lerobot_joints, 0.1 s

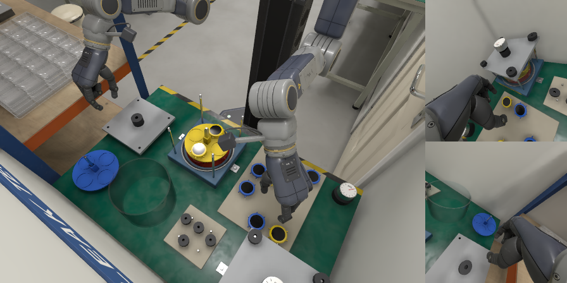R joints -5 22 12 90 4 -74 -5, 559 -204 173, 0 9 -100, 100 -1 0, 22, tips 15 21 125, 15 72 126, 6 44 74, -10 40 66, -21 40 59. L joints 3 24 -3 81 -29 -81 58, 556 299 147, 5 -2 -100, -53 -85 -1, 36, tips 15 -12 124, 15 -82 125, 6 -44 74, -10 -40 66, -22 -39 59. Torso joints 719. Base. Camera 783 305 691, -44 -32 -84, -56 83 -2
{"right_j1.pos": -5.0, "right_j2.pos": 21.6, "right_j3.pos": 12.1, "right_j4.pos": 89.9, "right_j5.pos": 4.2, "right_j6.pos": -74.4, "right_j7.pos": -5.3, "right_grip.pos": 23, "right_thumb_x.pos": 15.1, "right_thumb_y.pos": 21.3, "right_thumb_z.pos": 124.5, "right_index_x.pos": 15.0, "right_index_y.pos": 72.4, "right_index_z.pos": 125.8, "right_middle_x.pos": 6.5, "right_middle_y.pos": 43.6, "right_middle_z.pos": 74.1, "right_ring_x.pos": -9.8, "right_ring_y.pos": 40.2, "right_ring_z.pos": 66.2, "right_little_x.pos": -21.0, "right_little_y.pos": 39.5, "right_little_z.pos": 59.4, "left_j1.pos": 2.9, "left_j2.pos": 24.2, "left_j3.pos": -3.0, "left_j4.pos": 80.5, "left_j5.pos": -28.5, "left_j6.pos": -81.4, "left_j7.pos": 57.5, "left_grip.pos": 37, "left_thumb_x.pos": 15.1, "left_thumb_y.pos": -12.0, "left_thumb_z.pos": 124.5, "left_index_x.pos": 15.0, "left_index_y.pos": -81.5, "left_index_z.pos": 125.0, "left_middle_x.pos": 6.2, "left_middle_y.pos": -43.6, "left_middle_z.pos": 74.3, "left_ring_x.pos": -10.0, "left_ring_y.pos": -40.4, "left_ring_z.pos": 65.7, "left_little_x.pos": -21.7, "left_little_y.pos": -39.5, "left_little_z.pos": 59.1, "t1.pos": 718.6, "forward.pos": 0.0, "left.pos": 0.0, "turn_left.pos": 0.0}

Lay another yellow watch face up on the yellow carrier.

{"right_j1.pos": -5.0, "right_j2.pos": 21.6, "right_j3.pos": 12.0, "right_j4.pos": 89.8, "right_j5.pos": 4.1, "right_j6.pos": -74.4, "right_j7.pos": -5.3, "right_grip.pos": 22, "right_thumb_x.pos": 15.0, "right_thumb_y.pos": 21.1, "right_thumb_z.pos": 124.6, "right_index_x.pos": 14.8, "right_index_y.pos": 72.9, "right_index_z.pos": 125.7, "right_middle_x.pos": 6.3, "right_middle_y.pos": 43.7, "right_middle_z.pos": 74.0, "right_ring_x.pos": -9.9, "right_ring_y.pos": 40.2, "right_ring_z.pos": 66.0, "right_little_x.pos": -21.2, "right_little_y.pos": 39.5, "right_little_z.pos": 59.5, "left_j1.pos": 5.6, "left_j2.pos": 22.6, "left_j3.pos": -1.3, "left_j4.pos": 73.2, "left_j5.pos": -28.4, "left_j6.pos": -71.0, "left_j7.pos": 61.4, "left_grip.pos": 37, "left_thumb_x.pos": 15.1, "left_thumb_y.pos": -11.2, "left_thumb_z.pos": 124.5, "left_index_x.pos": 14.9, "left_index_y.pos": -81.5, "left_index_z.pos": 125.0, "left_middle_x.pos": 6.3, "left_middle_y.pos": -43.5, "left_middle_z.pos": 74.1, "left_ring_x.pos": -10.0, "left_ring_y.pos": -40.3, "left_ring_z.pos": 65.3, "left_little_x.pos": -21.4, "left_little_y.pos": -39.4, "left_little_z.pos": 58.8, "t1.pos": 718.6, "forward.pos": 0.0, "left.pos": 0.0, "turn_left.pos": 0.0}
